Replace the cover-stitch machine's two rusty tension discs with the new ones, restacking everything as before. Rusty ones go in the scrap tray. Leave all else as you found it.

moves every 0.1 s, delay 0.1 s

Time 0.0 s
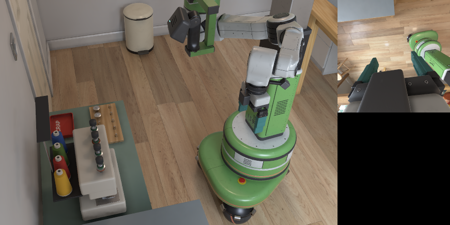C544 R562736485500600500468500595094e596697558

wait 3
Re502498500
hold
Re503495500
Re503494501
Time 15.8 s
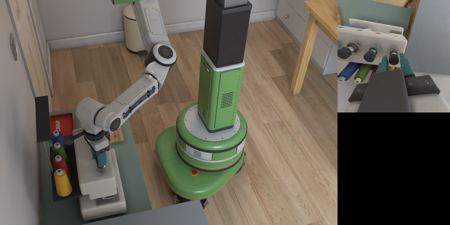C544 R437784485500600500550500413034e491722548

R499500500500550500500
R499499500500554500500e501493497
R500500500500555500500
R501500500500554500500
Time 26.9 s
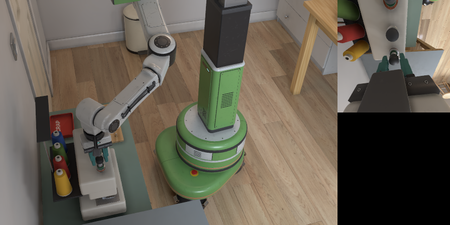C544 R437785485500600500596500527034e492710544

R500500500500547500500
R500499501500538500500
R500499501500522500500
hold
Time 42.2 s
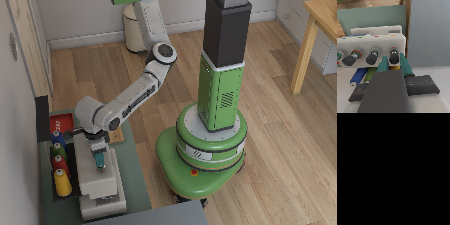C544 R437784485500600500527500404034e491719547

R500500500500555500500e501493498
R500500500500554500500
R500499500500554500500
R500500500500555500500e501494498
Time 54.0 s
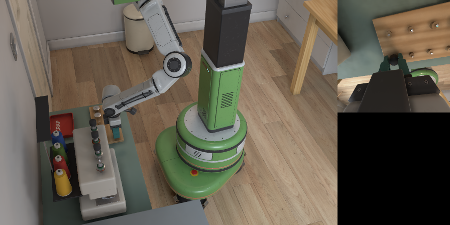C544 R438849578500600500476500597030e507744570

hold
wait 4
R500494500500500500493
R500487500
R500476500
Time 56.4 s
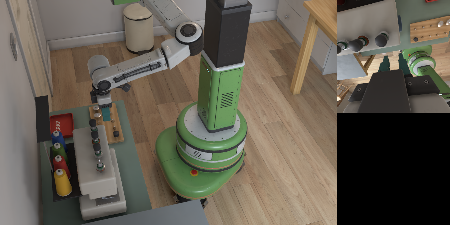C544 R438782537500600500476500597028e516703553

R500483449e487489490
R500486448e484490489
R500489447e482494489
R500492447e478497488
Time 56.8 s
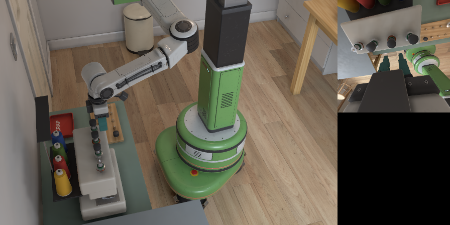C544 R437774515500600501476500597028e510699549

R500495447e475500488
R500499452e475500489
R500503460
R500510472
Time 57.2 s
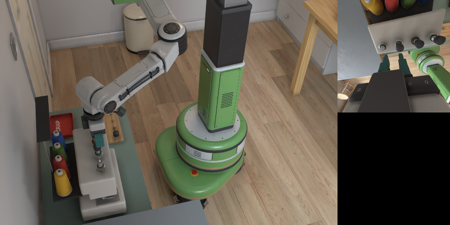C544 R437772493500600501476499597028e500698544

R499518484
R500519494
R500515498
R501508500
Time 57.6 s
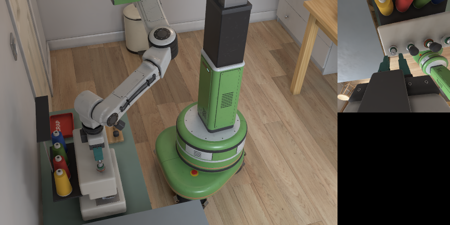C544 R437778485500600501476500597028e493702542

hold
hold
hold
hold
R499504500
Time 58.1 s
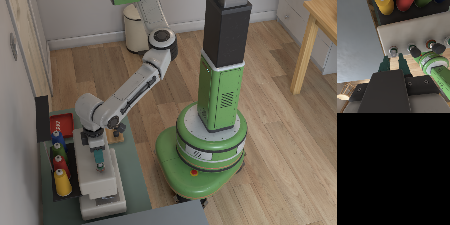C544 R437780485500600500476500597028e493703543

R499509500
R499516501
R500521500
R500519500
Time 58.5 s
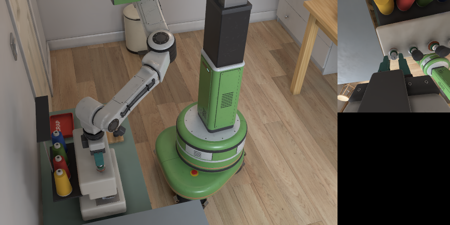C544 R437785485500600500476500597028e492706543

R500512500
R501506501
Re500499500
hold
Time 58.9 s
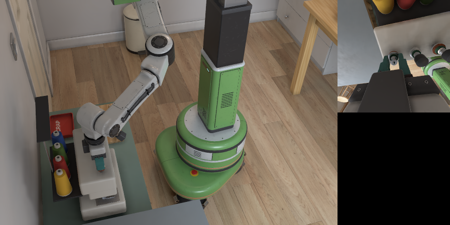C544 R437790485500600500476500597028e491709543

hold
R500499500500500500494
R500499500
R500499500500500500494
hold
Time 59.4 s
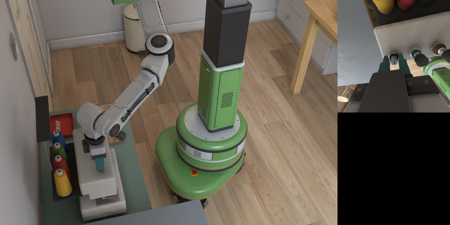C544 R437790485500600500476500597027e491708543

R500500500500500500494
hold
R500500500500500500494
hold
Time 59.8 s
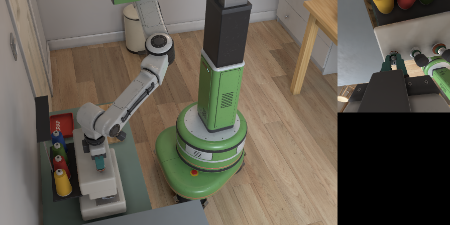C544 R437790485500600500476500597018e491708543

R500500501500500500494
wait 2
R500500500
hold
R500499500
R500494500
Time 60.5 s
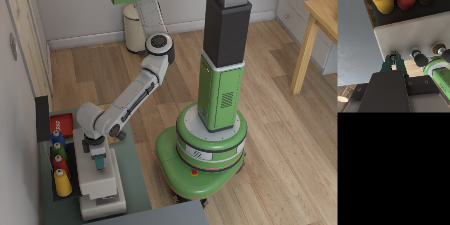C544 R437790485500600500476500597017e491709543

R500487500
R500475501
R500465502e508480498
R498462509e511477499
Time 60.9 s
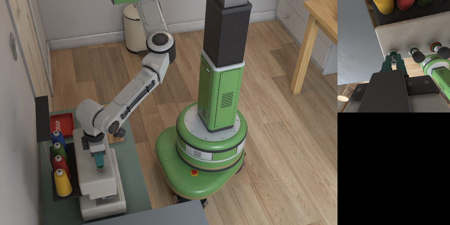C544 R437785485500600500476500597017e492706543

R496467519e517479503
R494478532e519487505
R493488543e522492508
R491496550e520495508
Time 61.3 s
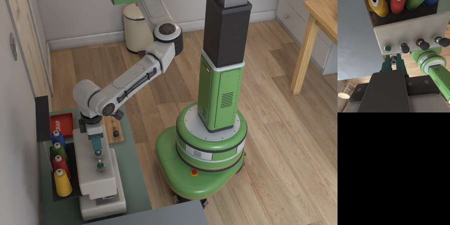C544 R435771493500600499476501597017e499697544

R491499554e516498507
R490501555e515499507
R490502555
R490504555
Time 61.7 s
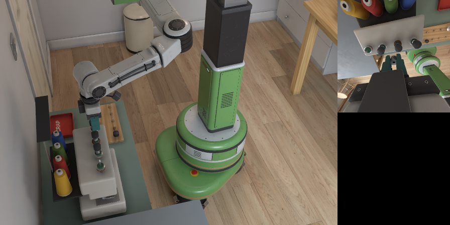C544 R432770515500600499476501597017e506696547

R490508555
R490513554e500509501
R491518552e495510499
R491523549
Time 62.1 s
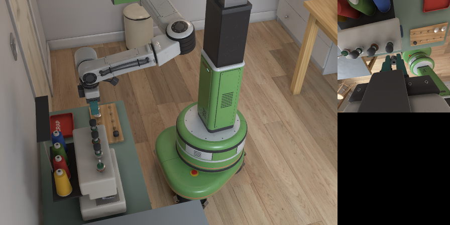C544 R428773538500600500476500597017e508699548

R491528547
R492533544
R493536541
R493539538
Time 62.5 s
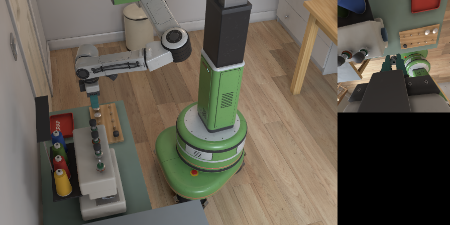C544 R424785558500600500476500597017e504708548

R493541537
R494542534
R494544531
R495547527
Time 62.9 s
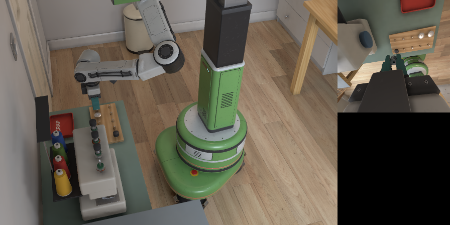C544 R422803574500600500476500597017e498722550

R496549524
R497551518
R498552513
R499548508
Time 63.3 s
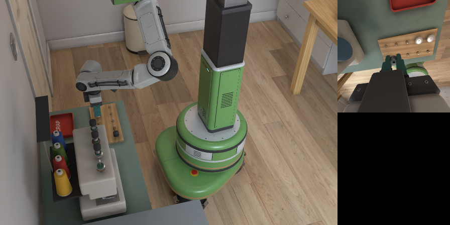C544 R420824584501600500476500597017e492736556

R499541505
R500529502
R500517500
R501508499
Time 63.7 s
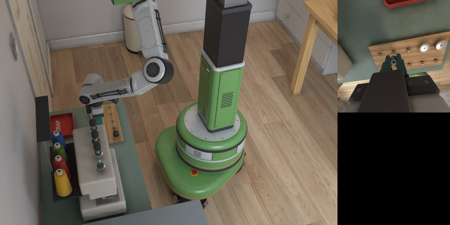C544 R419842587500600500476500597017e488745561

hold
hold
hold
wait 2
R500503501
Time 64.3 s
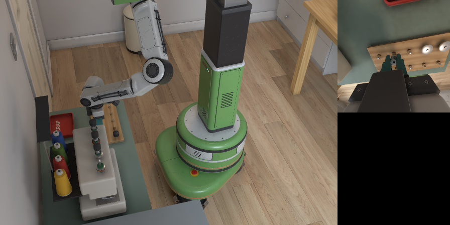C544 R420844586500600500476500597017e488745562

R500507501
R500509501
R500508500
R500507500
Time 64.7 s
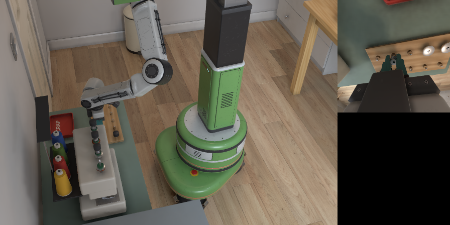C544 R420847587501600500476500597017e488747562

R500506500
hold
hold
R500500500
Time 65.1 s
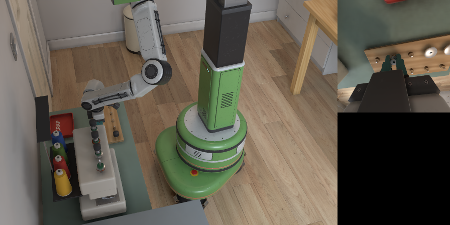C544 R420849586500600500476500597017e487748563

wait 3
R500499500500500500510
R500499500500500500509
hold
R500500500
hold
hold
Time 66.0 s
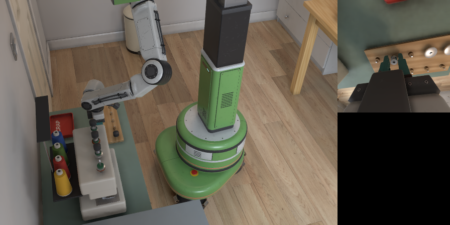C544 R420849586500600500476500597026e487748563

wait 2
R500494500500500500508
R500486500
R501474498
R501463494
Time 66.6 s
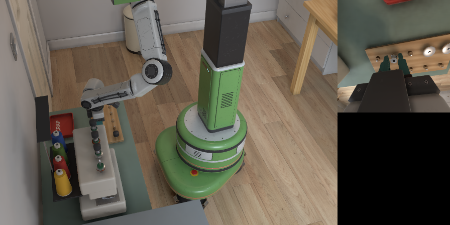C544 R420846586500600500476500597026e487746562

R503455486
R504452478
R505451473
R505452471
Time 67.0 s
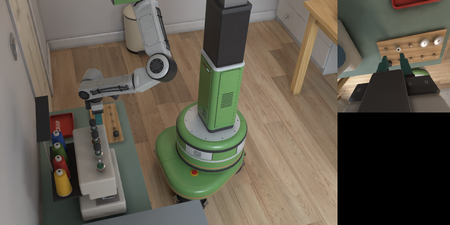C544 R421828581500600500476500597034e492736556

R505452470
R505452469
R506453469
R506453469e513462491
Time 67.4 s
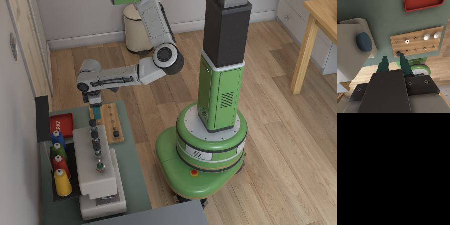C544 R423808568500600500476500597034e499722551

R506454468
R506456466
R506460462
R507464457
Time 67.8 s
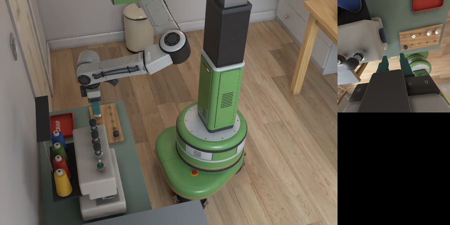C544 R425788555500600500476500597034e504707548

R509471453
R509477450e506482500
R509484448e502487499
R510490446e498492498
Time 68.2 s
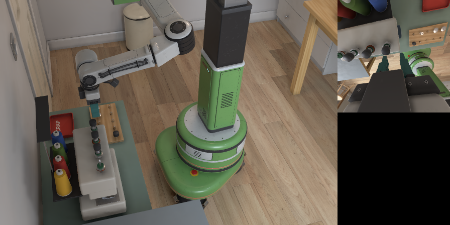C544 R428775535500600500476500597034e507697548

R510495445e495497497
R510498444e490500495
R510500444e485502493
R510500445e483503493
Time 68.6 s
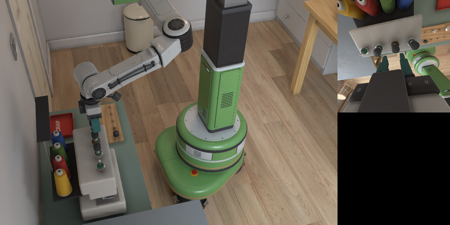C544 R432772511500600501476500597034e505695546

R509501450e483504494
R508503457e482504494
R506510469
R503517482
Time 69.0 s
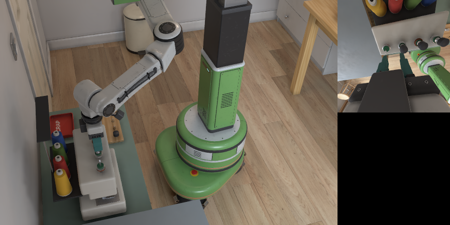C544 R436773490500600501476499597034e497697543

R501519493
R500516498
R500509500
hold
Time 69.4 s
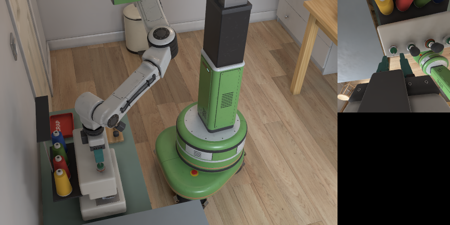C544 R437780485500600500476500597034e493702542

hold
hold
hold
R500504500
R500511500
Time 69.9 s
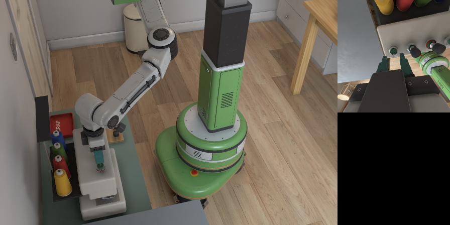C544 R437780485500600500476500597034e493702542

R500520500
R500525500
R500522500
R500515500e496505500
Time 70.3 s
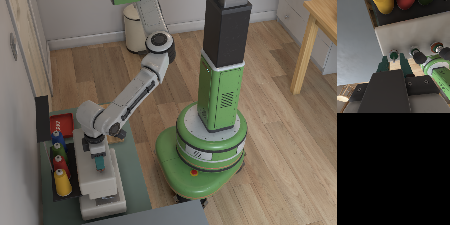C544 R437789485500600500476500597034e491707543

hold
R500501500
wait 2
R500500500500500500494
hold
R500500500500500500494
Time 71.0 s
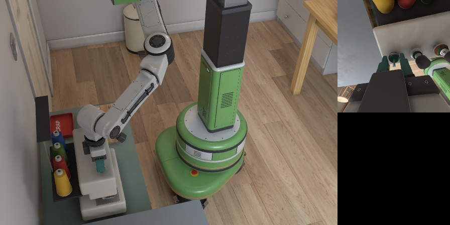C544 R437792485500600500476500597034e490708543

hold
R500499501500500500494
hold
R501499500500500500494
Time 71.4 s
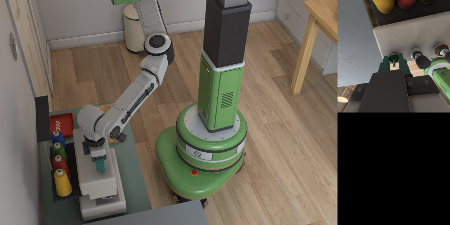C544 R437792485500600500476500597028e490708543

hold
R500500500
R500500500500500500494
hold
